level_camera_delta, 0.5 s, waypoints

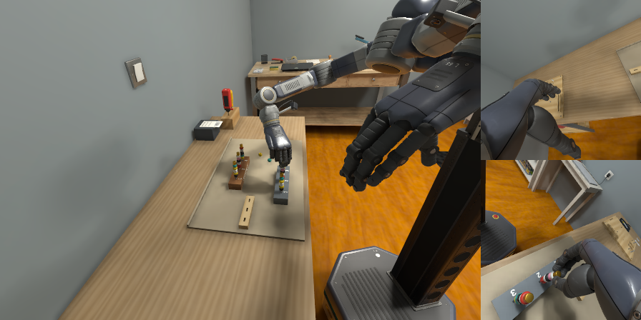R 113 480 699, 0 100 0, 31 0 -95, 4, tips 15 38 124, 24 58 125, 6 55 125, -10 40 62, -21 39 56. L 189 195 261, 0 100 0, 99 0 15, 96, tips 15 12 123, 21 -106 124, 4 -106 125, -13 -107 122, -28 -104 102. Base. Camera 1402, -4 55 84, 100 8 0

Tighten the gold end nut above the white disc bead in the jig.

R503500500500616500496t501510497i499494498m500495498r500501496l500501497 L500500500 B500500500
